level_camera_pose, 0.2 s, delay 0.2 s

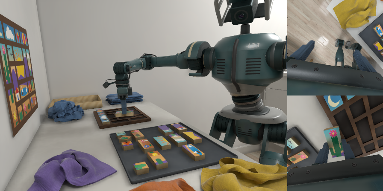R -110 259 1013, 0 100 0, -4 0 100, 36. L 413 42 500, 0 100 0, -74 0 67, 110. Base. Camera 338, -1 18 98, 100 6 0
R472565503500600500496500600036 L603511375500600500426500567110 B500500500

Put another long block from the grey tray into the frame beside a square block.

R465569512500600500470500595031
